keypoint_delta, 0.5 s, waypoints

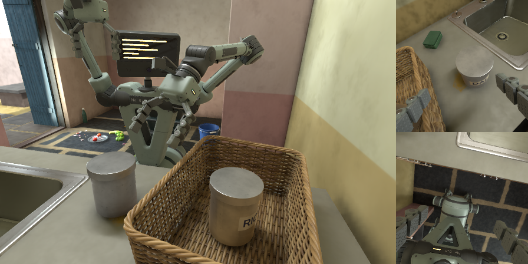R -316 46 712, 0 100 0, -98 0 20, 116. L -99 192 435, -43 71 -56, -78 1 62, 116. Camera 346, 1 37 93, 100 -4 0

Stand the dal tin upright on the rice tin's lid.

R500500500500500500500500500 L471510514502499500494501504
